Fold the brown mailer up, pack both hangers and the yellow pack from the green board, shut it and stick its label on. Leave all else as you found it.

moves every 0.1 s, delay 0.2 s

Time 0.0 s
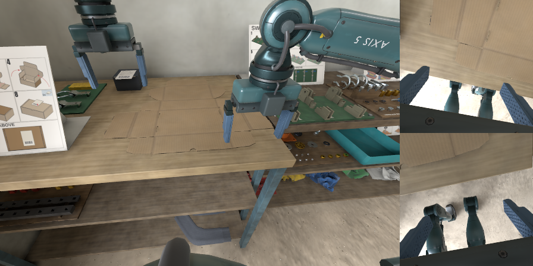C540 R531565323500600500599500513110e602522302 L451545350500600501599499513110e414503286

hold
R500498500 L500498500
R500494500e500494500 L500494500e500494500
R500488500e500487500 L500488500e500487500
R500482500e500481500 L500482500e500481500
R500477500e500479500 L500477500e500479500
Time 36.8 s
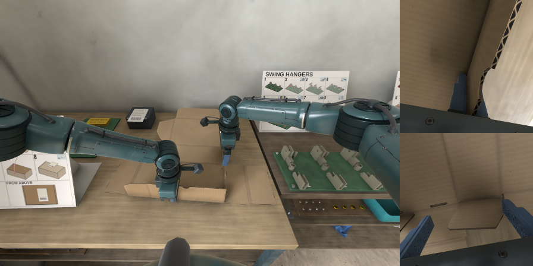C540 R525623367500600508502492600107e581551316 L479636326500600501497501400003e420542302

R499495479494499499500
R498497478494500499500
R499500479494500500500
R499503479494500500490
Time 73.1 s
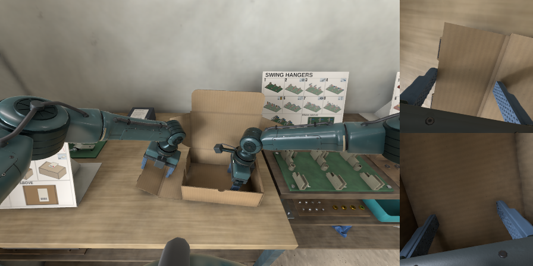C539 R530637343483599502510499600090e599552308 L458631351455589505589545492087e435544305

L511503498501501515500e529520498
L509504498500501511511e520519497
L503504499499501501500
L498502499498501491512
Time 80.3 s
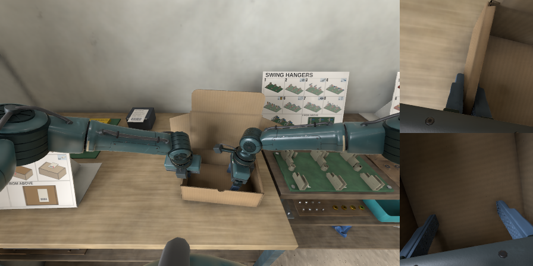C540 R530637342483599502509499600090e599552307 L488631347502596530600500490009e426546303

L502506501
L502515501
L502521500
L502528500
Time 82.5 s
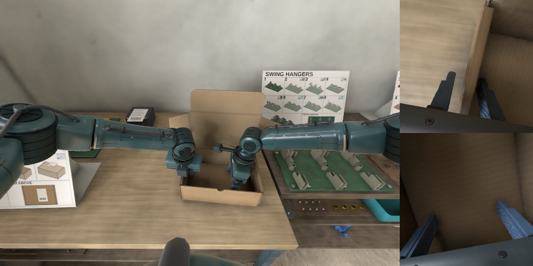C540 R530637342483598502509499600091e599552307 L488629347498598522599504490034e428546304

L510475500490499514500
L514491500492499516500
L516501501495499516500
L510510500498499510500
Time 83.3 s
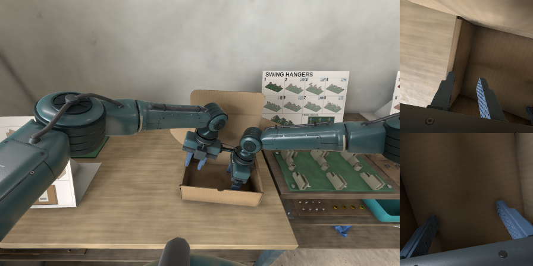C540 R530637342483598502510499600091e599552308 L494617346472596503596528491034e451542305

hold
hold
R502490498499500500488 L492496498499501494500
R504472497499500500478e510483495 L482480493498502491503e459478501
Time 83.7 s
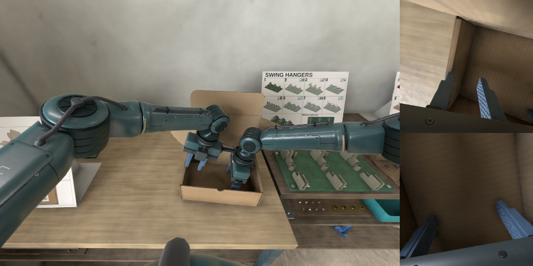C539 R530637343483598502510499600091e599552308 L494618347470595503595530491036e452543306

R506455496 L468475485499504491500
R510451491500500500481 L459481477499505493500
R515456490500500499500 L454491474498506495500
R521461491500500497494 L453494474498506496500
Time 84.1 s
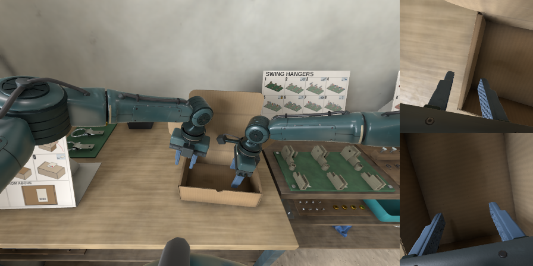C540 R532624340483598502509500600065e603546305 L485611342479598503597521486039e438536305

R531468491500499496500 L453494474499506496500e444489478
R540475491499498494495 L454493473499506496504e448489474
R545481492499498493500e521490476 L454493473498507497500
R546483493499498492495e519490476 L452494473498507497503
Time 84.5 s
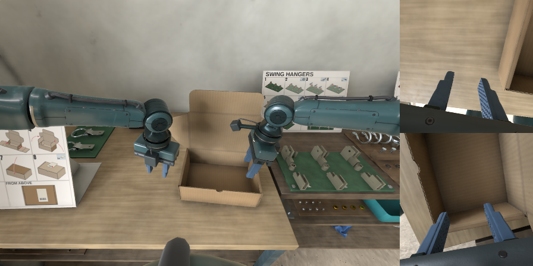C540 R543608336487599502509499600050e612539298 L466608330486599503596515478039e413531297

R547483493499498492500 L452494473498506497500
R543484494499498493500 L453493474498506497500
R527490497 L454493474498506497500
R510497499 L454494474499506497503e463503449
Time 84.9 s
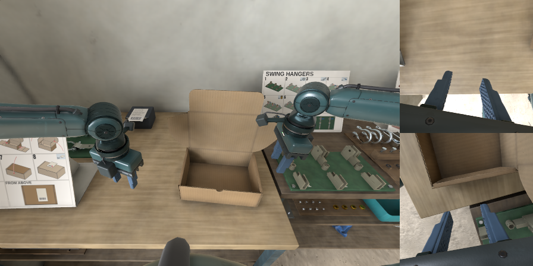C540 R560600334496600501506500600044e621535287 L448605320490599503595510469044e392529282

R501501500500500499500 L453494474499506497500
L453493473498506497500
R500501500500500499500 L454494473498506497500
R500500500 L456494475498506497500
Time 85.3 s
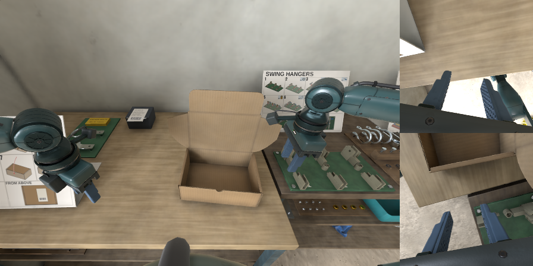C540 R567598333499600500505500600044e624536283 L426602307496600502591504459047e375531260

L473496485499504498500
L490499495
hold
hold
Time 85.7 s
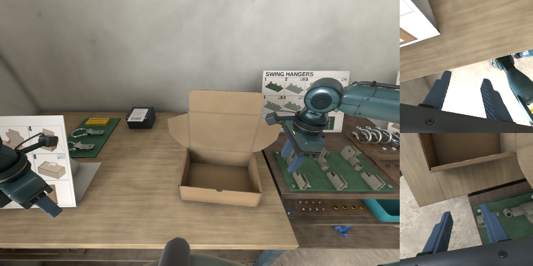C540 R567598333500600500505500600044e624536283 L412600299501600501588500453047e368537238

hold
hold
L500500500
R501500500 L500499500
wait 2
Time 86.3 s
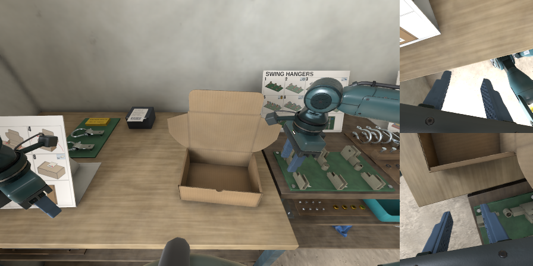C540 R567598333500600500505500600044e623536283 L412600299500600500588500453047e368537238

hold
B499501498
B498504491
B497508482
B495513472
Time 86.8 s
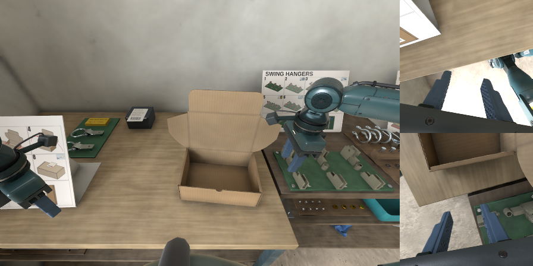C540 R567598333500600500505500600044e623536283 L412599298500600500588500453047e368537238

B493517463
B492521454
B492524446
B491527440
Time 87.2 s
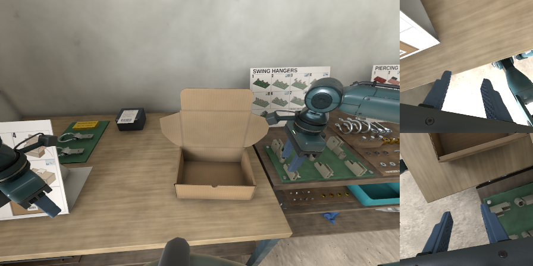C540 R567598333500600500505500600044e623536286 L412599299500600500588500453047e368537236

B490530434
B489533428
B488535423
B488536420
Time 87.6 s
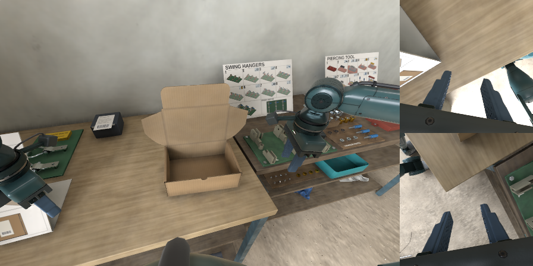C540 R567598333500600500505500600044e623536287 L411599299500600500588500453047e369537235

B488537419
B488537418
B488537419
B488537419
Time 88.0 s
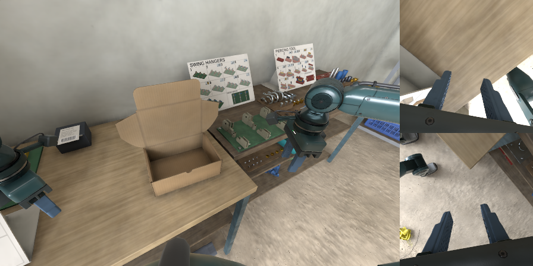C540 R567598333500600500505500600044e623536287 L412599299500600500588500453047e369537235

B488536421
B489533426
B489531430
L500500500 B490528437
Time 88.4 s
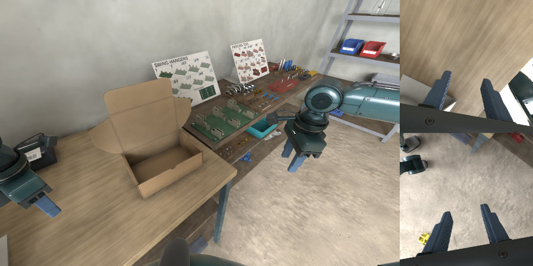C540 R567598333500600500505500600044e623536287 L412599299500600500588500453047e369537235

B491526443
B492523450
B493518460
B495514468
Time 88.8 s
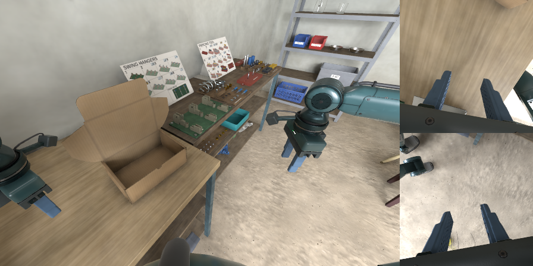C540 R567598333500600500505500600044e624536286 L412599299500600500588500453047e369537236

B496510477
B498506486
hold
hold
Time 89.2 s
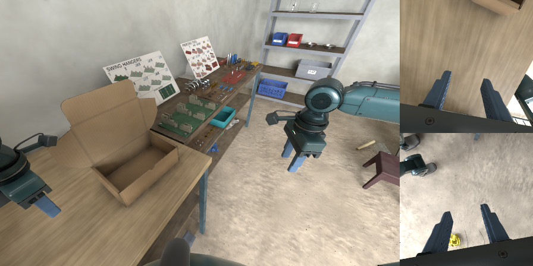C540 R567598333500600500505500600044e624536284 L412599298500600500588500453047e368537237

hold
hold
hold
L477497496
L454494493
